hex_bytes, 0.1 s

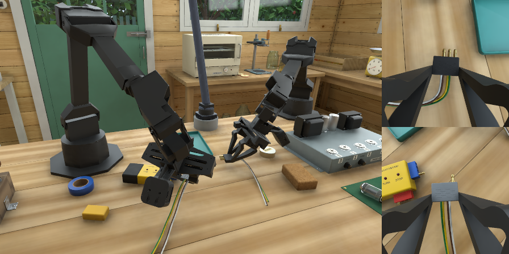R -6 341 487, 17 87 46, 93 2 -38, 34. L 129 362 637, -52 85 -7, -13 0 99, 34. Camera 1203, 0 39 92, 100 -1 0

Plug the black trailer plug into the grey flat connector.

9237DC76A7A27E48A08E284B85670B82F8007AB8D8
